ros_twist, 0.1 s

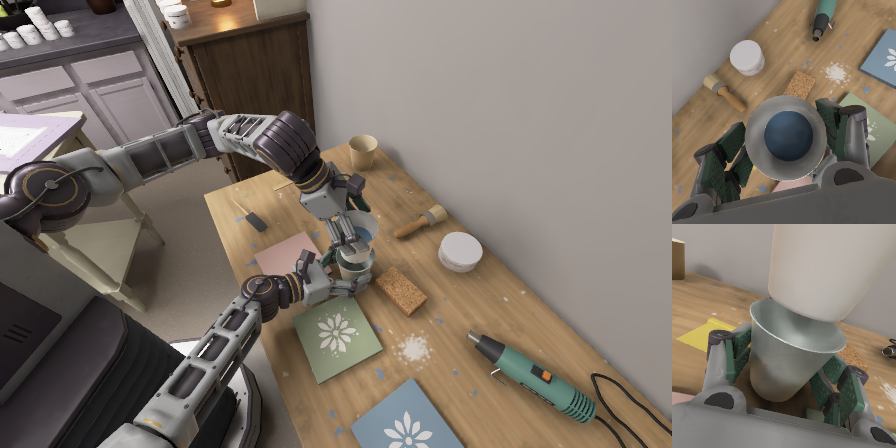R 572 412 41, 69 68 -26, 70 -71 2, 80. L 573 414 188, 50 9 -86, 18 -98 1, 86. Camera 645 44 672, -19 60 -78, 96 27 -2

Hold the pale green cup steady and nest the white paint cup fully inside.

right_twist: {linear: {x: 0.000, y: 0.000, z: 0.000}, angular: {x: 0.00, y: 0.00, z: 0.00}}
right_gripper: {position: 0.078}
left_twist: {linear: {x: 0.009, y: 0.008, z: -0.087}, angular: {x: 0.00, y: 0.00, z: 0.00}}
left_gripper: {position: 0.084}
